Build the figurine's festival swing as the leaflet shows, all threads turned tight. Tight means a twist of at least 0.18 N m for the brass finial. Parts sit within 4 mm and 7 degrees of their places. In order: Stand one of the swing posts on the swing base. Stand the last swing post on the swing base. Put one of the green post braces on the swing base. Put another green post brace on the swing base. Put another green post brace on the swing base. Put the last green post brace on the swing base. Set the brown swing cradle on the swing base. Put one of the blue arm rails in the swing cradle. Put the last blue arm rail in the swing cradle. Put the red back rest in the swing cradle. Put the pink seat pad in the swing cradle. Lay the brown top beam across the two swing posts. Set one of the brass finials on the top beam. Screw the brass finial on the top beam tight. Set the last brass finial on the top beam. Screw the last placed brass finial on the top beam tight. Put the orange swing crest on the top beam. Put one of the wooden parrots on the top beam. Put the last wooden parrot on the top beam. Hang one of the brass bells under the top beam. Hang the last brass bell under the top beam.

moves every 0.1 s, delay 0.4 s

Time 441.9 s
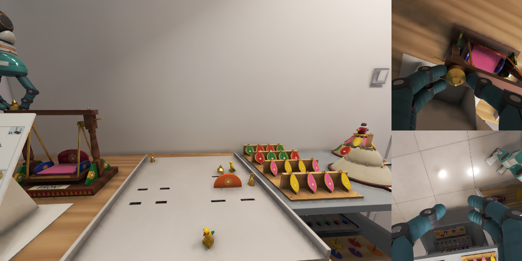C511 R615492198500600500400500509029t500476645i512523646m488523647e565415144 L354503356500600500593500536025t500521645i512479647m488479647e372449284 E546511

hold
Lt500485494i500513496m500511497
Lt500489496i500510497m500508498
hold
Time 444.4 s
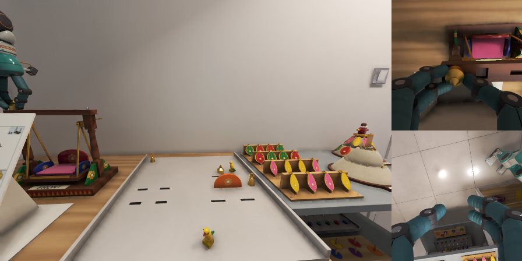C511 R615492198500600500400500509029t500476645i512523646m488523647e565415144 L354503356500600500600500496015t500516644i512481646m488486645e372449283 E546511

Li500497500
Lt500504501m500495501
Lt500503501
hold
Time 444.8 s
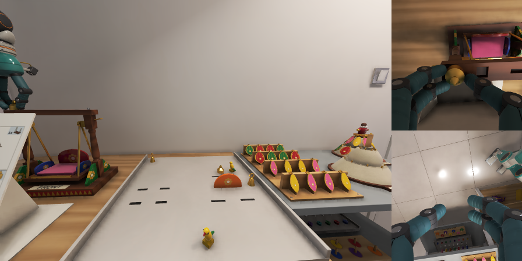C511 R615492198500600500400500509029t500476645i512523646m488523647e565415144 L354503356500600500600500495022t500520644i512478646m488483645e372449283 E546511

hold
L500499500
L500490500
L500480500
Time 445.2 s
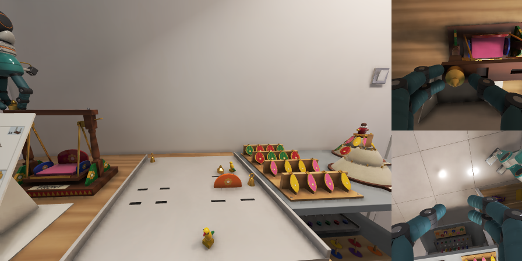C511 R615492198500600500400500509029t500476645i512523646m488523647e565415144 L354503356500600500600500495033t500526645i512475646m488476646e372449283 E546511

L500471500500499500500e503496504
L503467500500497500500e503496505
L517471498500495500500
L532478496500494500500
L546487494500493500500
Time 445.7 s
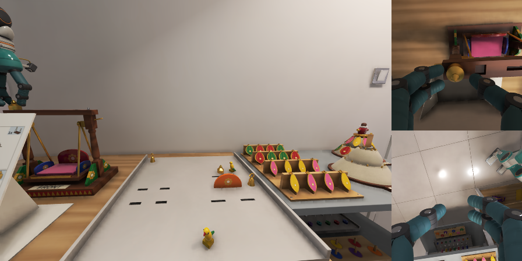C511 R615492198500600500400500509029t500476645i512523646m488523647e565415144 L354498356500600500600500495033t500526646i512475646m488476646e372448284 E546511

L554495494500493499500
L557500493499493499500
L557501493499493499500
L556501493500492500500e501499502
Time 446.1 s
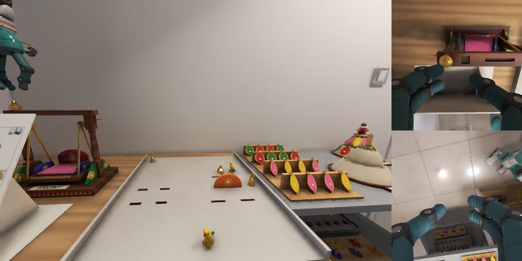C511 R615492198500600500400500509029t500476645i512523646m488523647e565415144 L361487355500600501600500501033t500526646i512475646m488476646e373446283 E546511

L557500493500492499500e502501507
L557500494500493499500
L557501494499493499500
L557500494499493499500
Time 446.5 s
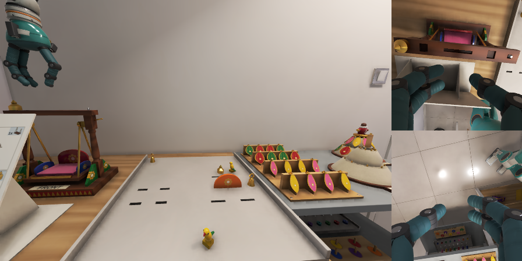C511 R615492198500600500400500509029t500476645i512523646m488523647e565415145 L385485352500600500599500512034t500526646i512475646m488476646e373443280 E546511

L556500494500493499500
L556503494500492500500
L556506496500492500500
L555513500500492499500
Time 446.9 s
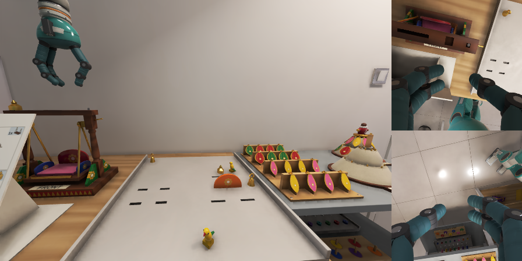C511 R615492198500600500400500509029t500476645i512523646m488523647e565415145 L409485349500600500597500522034t500526646i512475646m488476646e375443284 E546511

L552519504500492499500
L548526508500493499500
L546531511500493499500
L544534512500493500500
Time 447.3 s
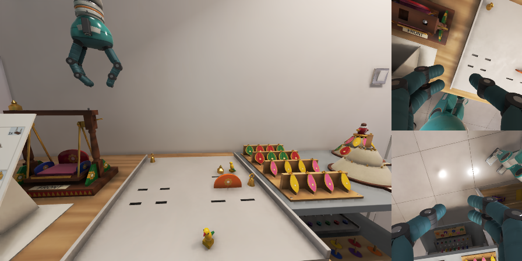C511 R615492198500600500400500509029t500476645i512523646m488523647e565415145 L433486347500600500594500533034t500526646i512475646m488476646e381443295 E546511

L543535513500493500500
L543535513500493499500
L543535513500493500500e533521528
L543535513500493500500
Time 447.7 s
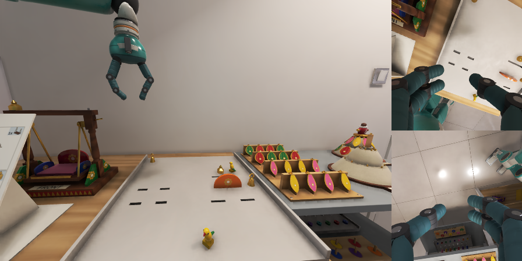C511 R615492198500600500400500509029t500476645i512523646m488523647e565415145 L454497350501600500590499543034t500526646i512475646m488476646e391448311 E546511

L543534513501493500500
L542537512501493500500
L543535512501493499500
L543534513500493499500
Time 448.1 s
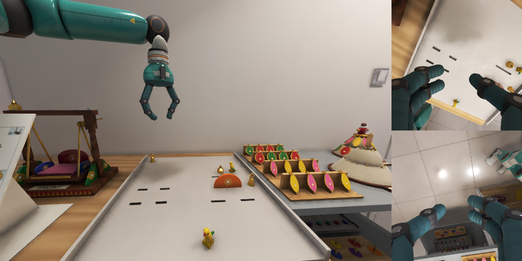C511 R615492198500600500400500509029t500476645i512523646m488523647e565415144 L473512355500600499585500552034t500526646i512475646m488476646e404458325 E546511

L543535513500493500500
L543535512501493500500
L543534512501493500500
L541533512501493499500
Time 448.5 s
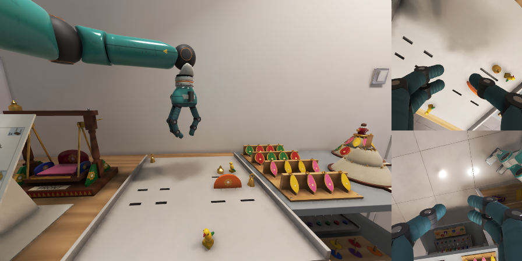C511 R615492198500600500400500509029t500476645i512523646m488523647e565415144 L492527361501600500579500561034t500526646i512475646m488476646e421469334 E546511

L537530511501494499500
L528523509501495500500
L518515506
L509507503
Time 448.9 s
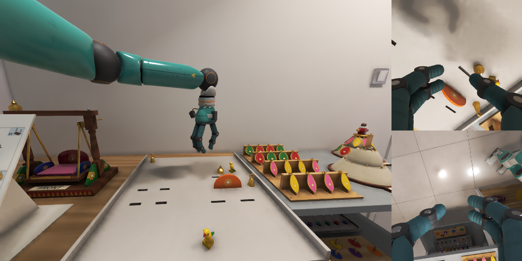C511 R615492198500600500400500509029t500476645i512523646m488523647e565415145 L510542366500600500572500569034t500526646i512475646m488476646e441479337 E546511

L502502501500499499500
hold
hold
L501510500
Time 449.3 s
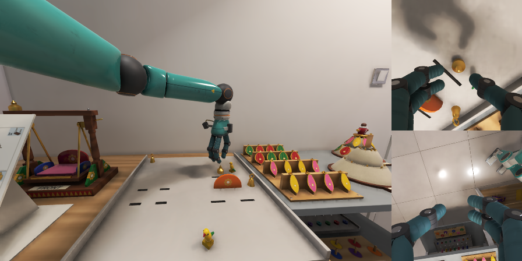C511 R615492198500600500400500509029t500476645i512523646m488523647e565415144 L523553370500600500567500574034t500526646i512475646m488476646e456486336 E546511

L501519500
L501524499500500501500
L500523500
L500519500
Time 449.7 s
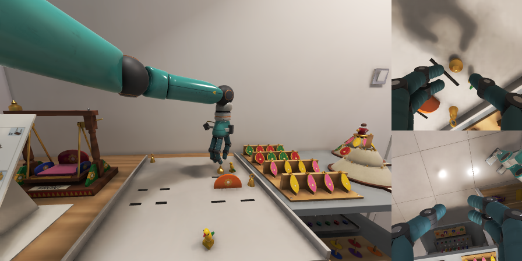C511 R615492198500600500400500509029t500476645i512523646m488523647e565415144 L523553370501600500567499575034t500526646i512475646m488476646e457486336 E546511

L500513500
L500506500
hold
hold
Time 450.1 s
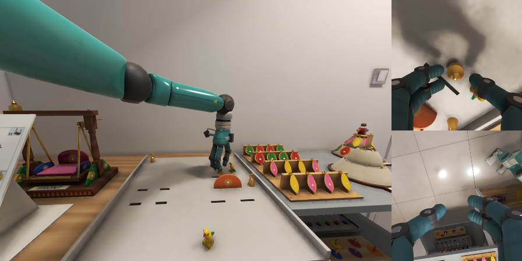C511 R615492198500600500400500509029t500476645i512523646m488523647e565415144 L524562370500600500567500575034t500526646i512475646m488476646e459491335 E546511

Lt500496500i500503500m500503500
Lt500495500i500510500m500504500
hold
Lt500495500i500504500m500504500
Lt500495500i500503500m500504500
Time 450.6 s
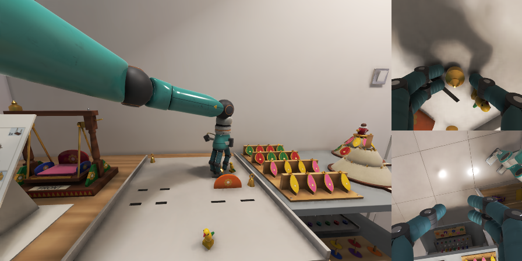C511 R615492198500600500400500509029t500476645i512523646m488523647e565415145 L524565370501600500567499575033t500526645i512475646m488476646e459492334 E546511

Lt500495500m500504500
Lt500499499i500500501m500499500
Lt500494497i500504498m500502499
Lt500488496i500509497m500506498
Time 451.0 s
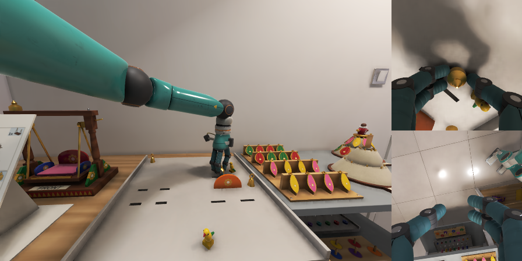C511 R615492198500600500400500509029t500476645i512523646m488523647e565415145 L524565370501600500567499575023t500522646i512483646m488480646e459492334 E546511

Lt500485494i500511496m500510497
Lt500487495
Lt500487495i500512496
hold
